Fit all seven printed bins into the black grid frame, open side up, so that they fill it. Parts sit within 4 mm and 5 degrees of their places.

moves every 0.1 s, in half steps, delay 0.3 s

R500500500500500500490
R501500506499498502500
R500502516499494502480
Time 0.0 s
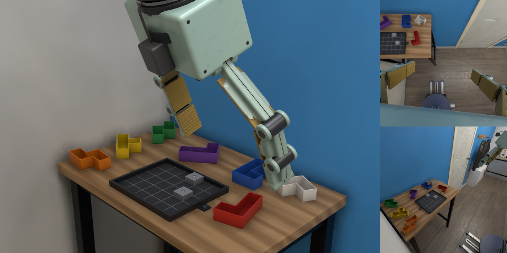C522 R515571402530593523557502418176e422405342

R501508534496486505500
R501512552492476509480
R502516568491470511500
R500516577490466512490
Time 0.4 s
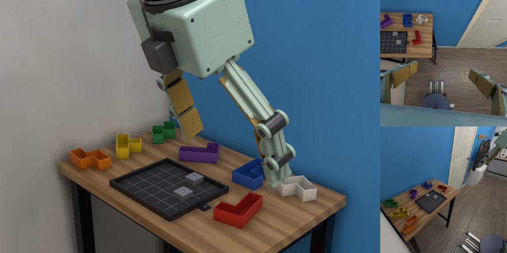C522 R515571405528593524560502420159e423405343

R500516580488466511500
R502518584490466510489
R500520582490464510500
R500520582489464507489
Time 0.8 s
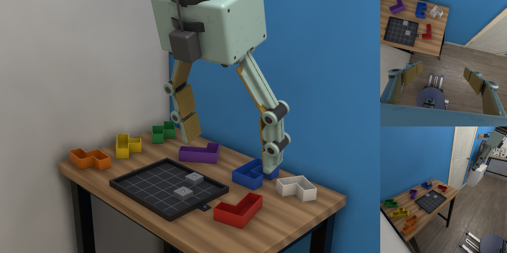C522 R516574420515597520577501436138e434408352

R500520582489466507500
R498520583488466506489
R499522581488466506500
R499522581489466504489
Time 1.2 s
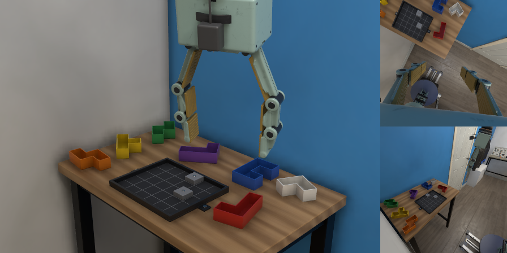C522 R516579438504599512591501459118e445415368

R499522581487466503500
R498524583487466500489
R496526584487466500500
R496526582486466499489
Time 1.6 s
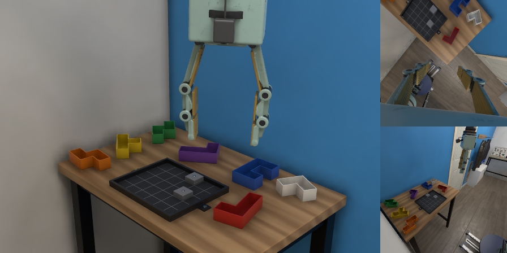C522 R516583456498600501599502484098e453424385

R498528583487466497500
R496530582488466496489
R496530579487466494500
R493530582488466493489
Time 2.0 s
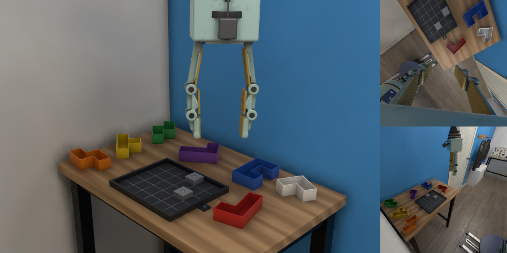C522 R515588474499599488599502511078e457436405

R495530583488466493500
R496530579488464490489
R494534580489464488500
R492534581489466488489
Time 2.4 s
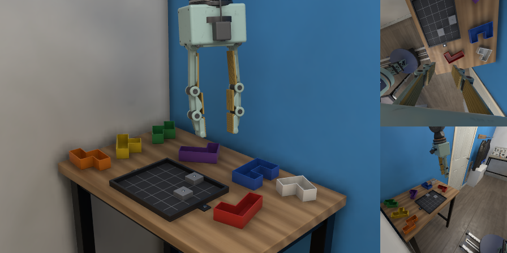C522 R514595493507597477593502536058e457450423

R494534580492466488500
R494536580492464488490
R494536577491464485500
R494538580493464484489
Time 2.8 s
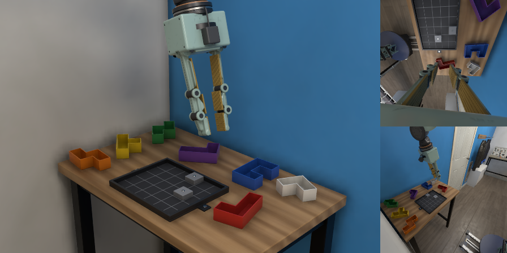C522 R513602511519593470581502559038e452464440

R494538577493464484500
R494536577494464485500
R494538577495464483500
R494538575497464482500
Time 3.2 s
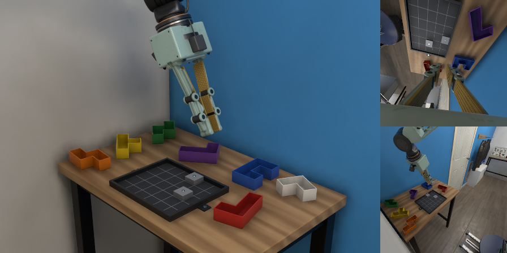C522 R512610528535589470562502578019e446479454

R494538575498462483500
R494538575498462483500
R495532563500468484500
R496528553503474487500
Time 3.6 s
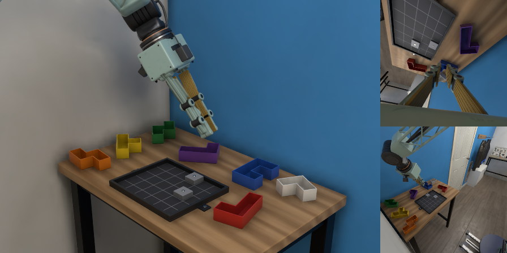C522 R511618545551582476540502592019e438491465

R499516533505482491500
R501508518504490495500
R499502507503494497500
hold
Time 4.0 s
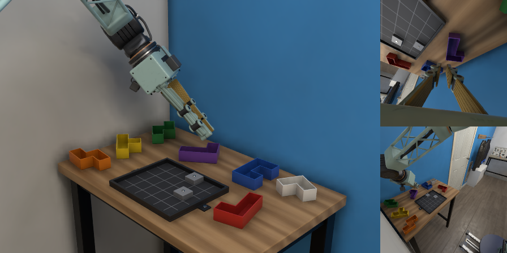C522 R510625558563576486520502598019e432500471

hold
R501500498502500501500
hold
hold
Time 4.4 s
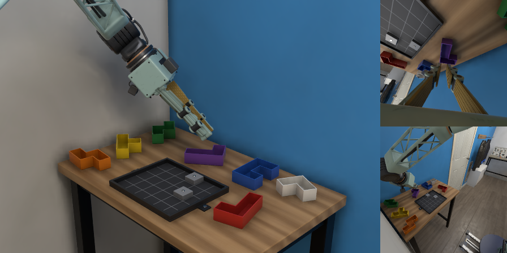C522 R509626559565575489516500599019e431500471

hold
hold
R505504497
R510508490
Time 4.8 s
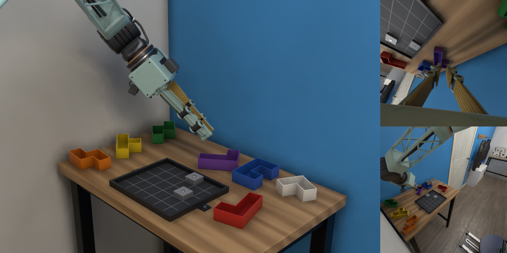C522 R510626559565576489517500599019e431500471

R517510483
R523510478
R527510473
R529512470
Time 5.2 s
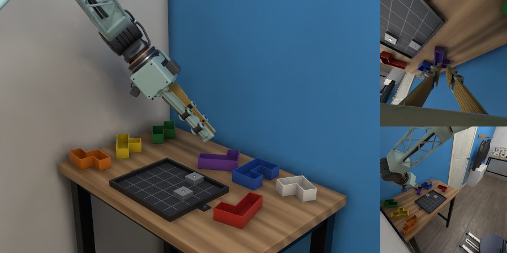C522 R511627558565576489517500599019e432500470

R528516471499502502500
R524522476
R518530484
R513532487
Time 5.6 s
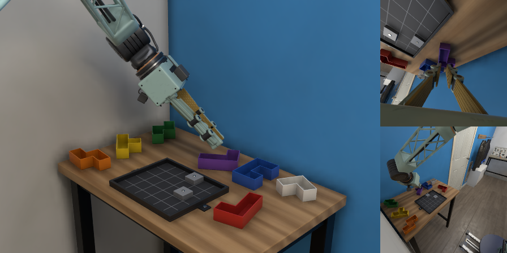C522 R517629551565576489517500599019e435497468

R506532492
R501526498
R499516502
R500508500
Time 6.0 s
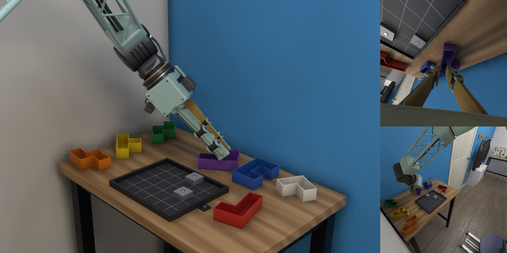C522 R521636548564576488517500598019e439499468

hold
hold
hold
R500482500
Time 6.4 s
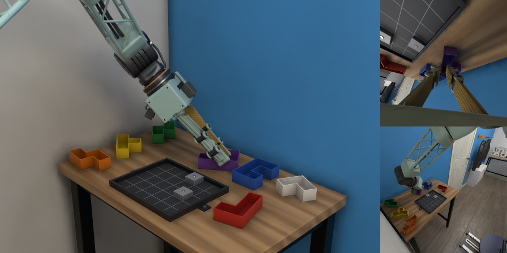C522 R521639548564576488517501598019e439502469

R500464500
R498452499
R501458498
R504470495
R506482492500502500500
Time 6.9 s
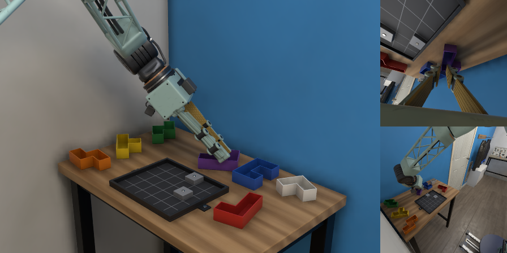C522 R521635548564576489517500599019e439499468

R506492492
R505498494
hold
hold
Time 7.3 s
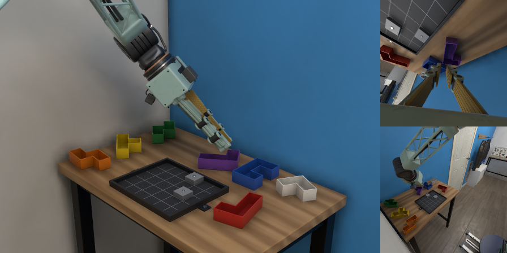C522 R521628547564576489517500598019e439494466

R500500500
hold
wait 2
R500508500
R500518500
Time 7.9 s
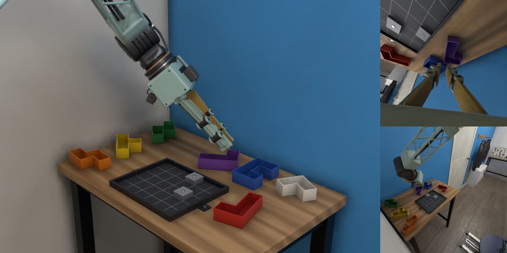C522 R522628546564576488518500598019e439493465

R500532500
R500538500
R500538500
R500532500
R500522500
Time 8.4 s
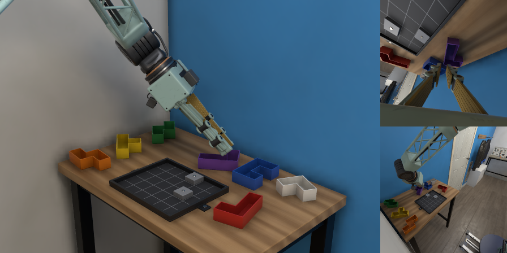C522 R522632546564576488518500598019e440496466

R500510500
hold
R500500500
hold
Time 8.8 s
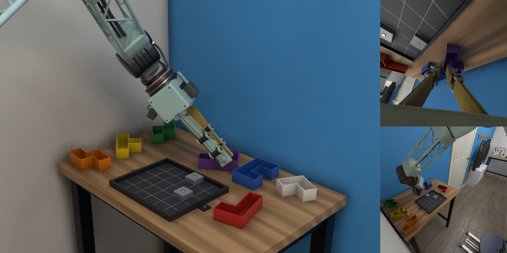C522 R522639546564576488518500598019e440501468

hold
R500500500500500500481
hold
hold
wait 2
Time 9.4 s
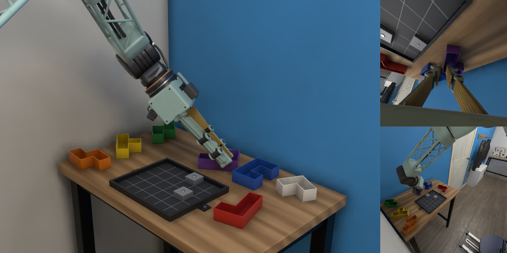C522 R522639546564576488518500598019e440501468

hold
R500492500
R500478500
R500462500
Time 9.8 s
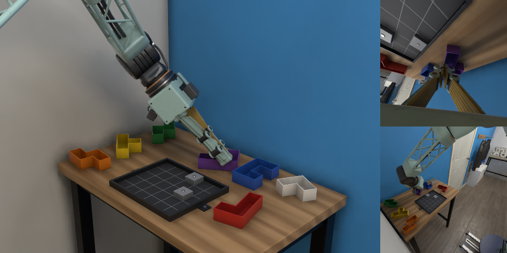C522 R522639546564576488518500598001e440501468

R500448500
R500448497500500503500
R501456496501498506500
R503472490498492512500
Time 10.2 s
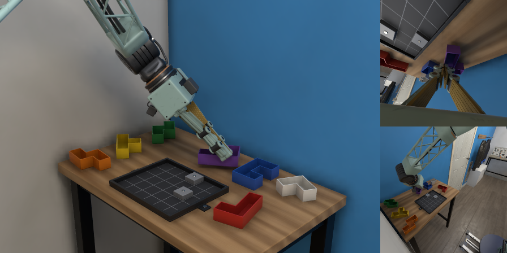C522 R522635546564576489517500598000e440497467

R505482484499486520500
R509486476503482525500
R510490472505478529500
R505494471506476531500
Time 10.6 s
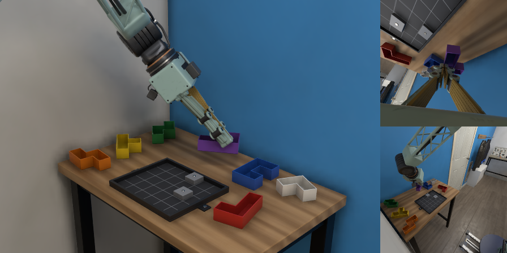C522 R522625545561578490514501599000e441489463

R505496468509476530500
R505498465511474527500
R503500464514472524500
R499502463518470519500
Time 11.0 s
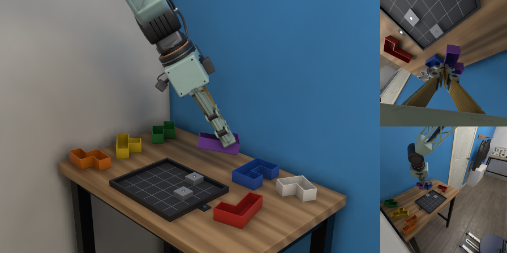C522 R524623539547588501498499600000e448476452

R497504462519470515500
R496506461517472508500
R493506464517476501500
R492506465514478496500
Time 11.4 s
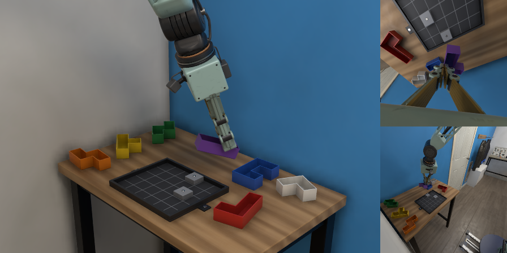C522 R524623532531593519478488597000e456465439

R497504469508484493500
R498504480503490493500
R492502488502492494500
R486502492502492494500
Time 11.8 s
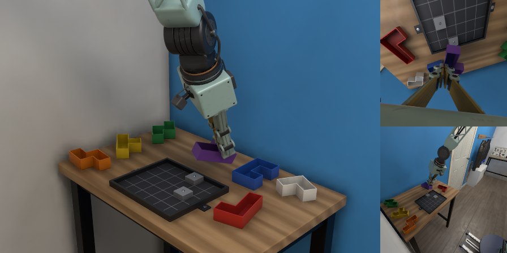C522 R523624524525590536460476588000e461458429

R490504490502492494500
R493506487502492491500
R491506480501490486500
R487504474500488477500
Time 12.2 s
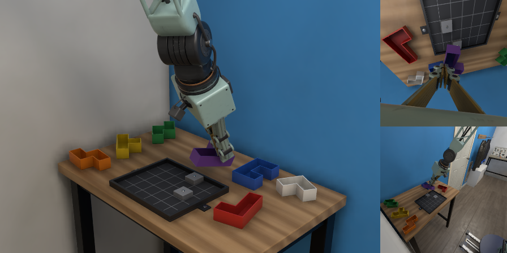C522 R521625520527587541452475584000e461456427

R486506466498486470500
R485506465495484465500
R483506471492486468500
R488506480490490477500
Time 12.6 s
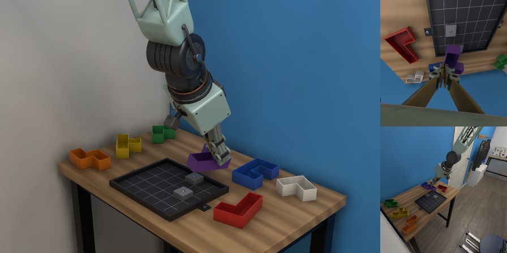C522 R519626518531584545444478580000e460454427

R490502487493494484500
R492502494495496491500
R497502500497498495500
R499500502
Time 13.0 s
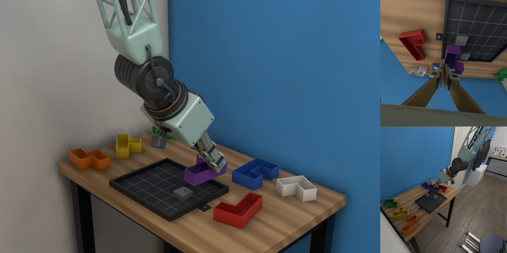C522 R516627511544577546432495573000e454454430

hold
hold
hold
R500506500501500498500
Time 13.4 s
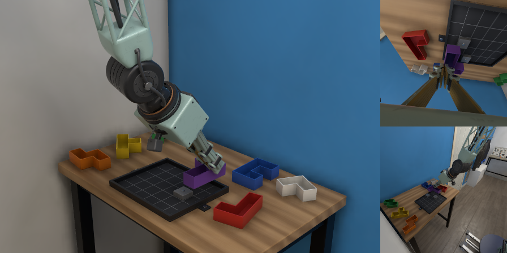C522 R515627510547576545431500572000e453454431

R500510500
R500514500
R500518500
R500522500
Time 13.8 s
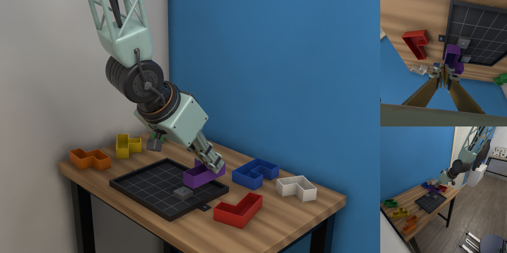C522 R515627510547576545431500572000e453455431

R500524500
R498524499
R500524500
R500522500
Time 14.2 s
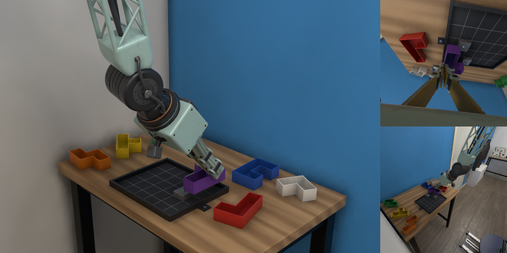C522 R515631510547576545431500572000e454458434

R500516500
R500510500
R500506500
R500504500
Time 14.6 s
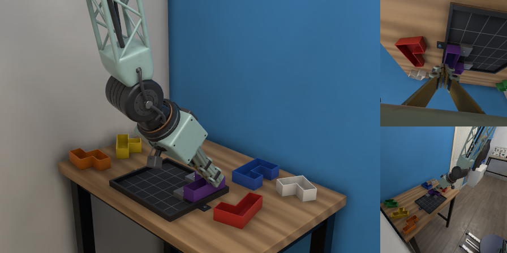C522 R515637510548575545431500572000e455462437

hold
hold
R500502500500500500513
hold
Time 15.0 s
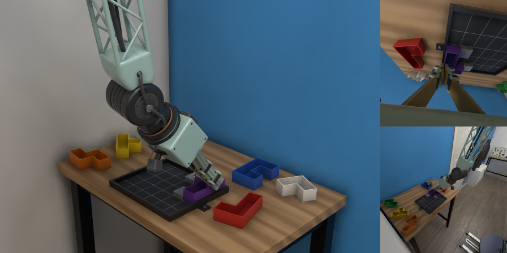C522 R515638510547576545431500572000e456463437

hold
hold
hold
hold
R500480500
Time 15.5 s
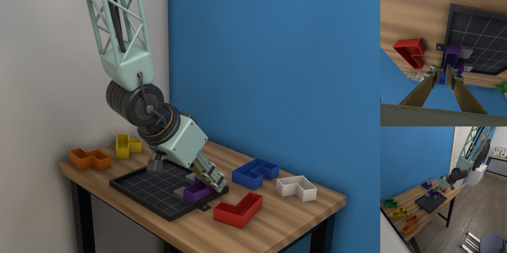C522 R515638510547576545431500572019e456463438

R500460500
R506450499497498500500
R519454502494494501500
R537462504487486503500
R555470505482480503500
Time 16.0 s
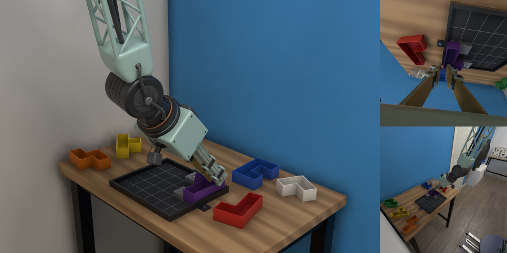C522 R515633510547576545431500572019e455460435

R565480506481476505500
R563484507484472507500
R546490506491478505500
R525494504496488502500
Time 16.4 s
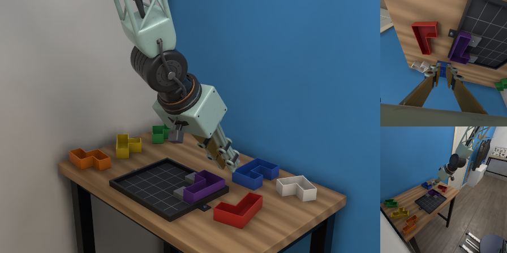C522 R524625511541581542423507563019e457454428

R512496504497494500500
R514498501497496500500
R517500498497496500500
R514498501497494500500
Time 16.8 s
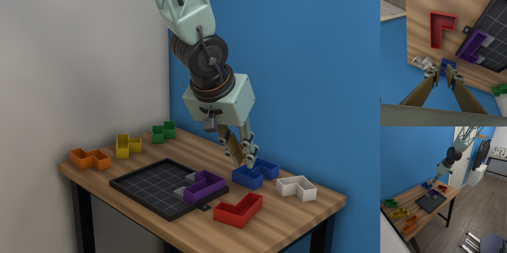C522 R532623512532585541414508551019e466454423

R512496504499494502500
R512496507500494503500
R509498505500492503500
R513498503502492501500
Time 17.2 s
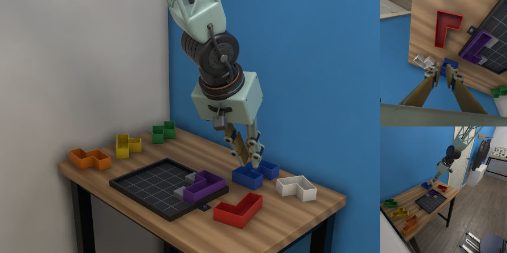C522 R536623512530587540412508547019e468455422

R523498503500488503500
R546498504498478506500
R563500505498468509500
R566500504502464510500
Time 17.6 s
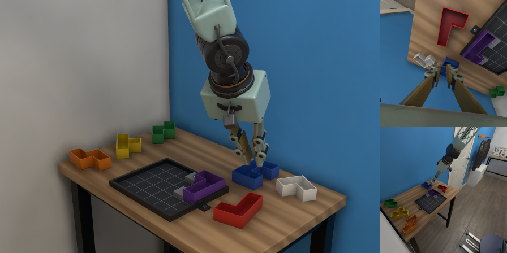C522 R538623512526587541410507542019e471456421

R563502505507464508500
R562504506511466506500
R557510505513466506500
R556512504516466505500
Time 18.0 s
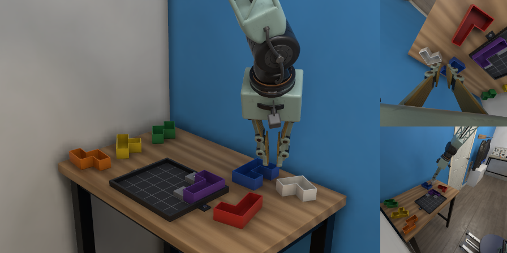C522 R551623513511589545402502520019e483462417

R554512503519468502500
R552512503522470502500
R544510502520474501500
R536510500518478499500
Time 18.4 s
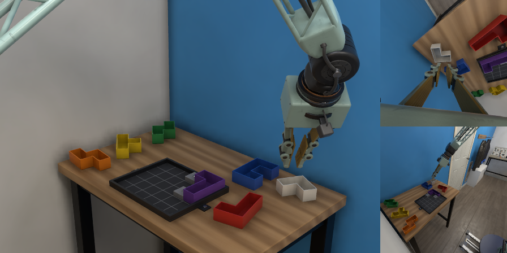C522 R564625514494585552400497494019e498474413

R523508500514486498500
R513504500508494499500
R506502499506498499500
R503502500503500500500
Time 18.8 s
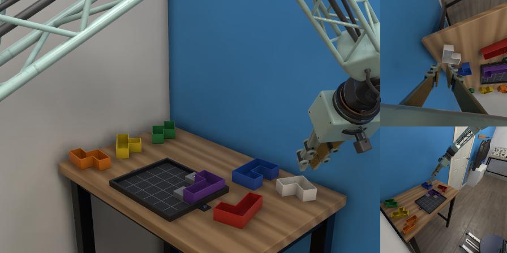C522 R572628514483578560403499474019e511487410

hold
hold
hold
R498508499
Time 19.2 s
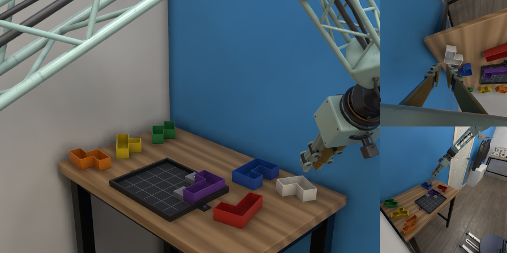C522 R574628514482577562404500472019e513489409

R498518499
R498530499
R498536499
R500538500500502500500
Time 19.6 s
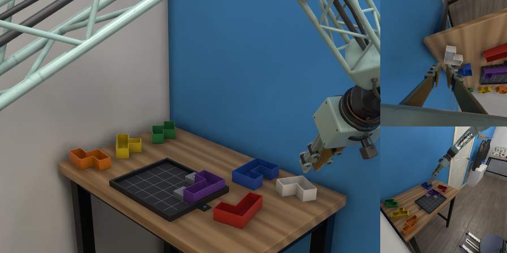C522 R574629514482577562404500473019e513490409

R500532500
R500522500
R501510498
hold
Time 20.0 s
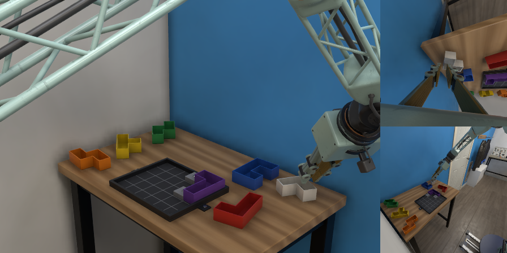C522 R573637514482577562404500473019e515494410

R500500500
hold
hold
R500500500500500500481
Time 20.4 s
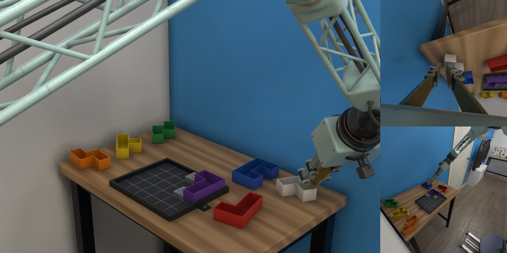C522 R574639514483577562404500473019e516496410

hold
hold
hold
hold
hold
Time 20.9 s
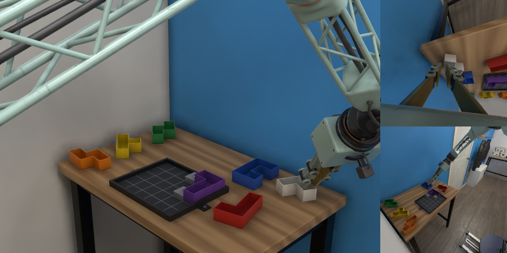C522 R573639514483577562404500473010e516496411

R500498500
R500486500
R500470500
R498452499
R498446499
